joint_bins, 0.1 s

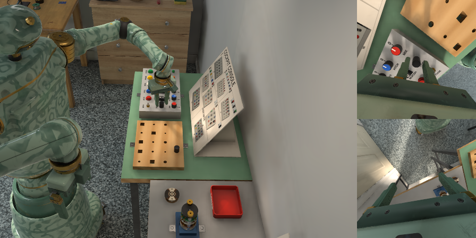R joints 147 59 -120 111 -103 116 -172, 425 -308 259, 0 0 -100, 0 100 0, 110. L joints 89 67 -86 109 117 -105 -157, 453 350 50, -1 1 -100, -79 -61 0, 33. Torso joints 297. Base. Camera 763 -707 969, -16 72 -68, 96 26 5

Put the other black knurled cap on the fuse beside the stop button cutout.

128 128 128 128 128 128 128 255 133 123 126 126 131 126 156 77 128 128 128 128
